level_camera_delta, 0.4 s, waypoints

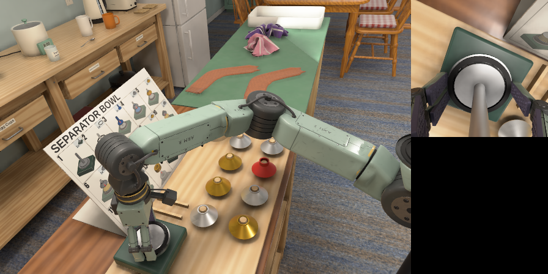R -187 583 402, 0 100 0, -1 0 100, 89. Base. Camera 648, -6 61 79, 100 9 0

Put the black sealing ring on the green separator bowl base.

R500500500500500500510 B500500500
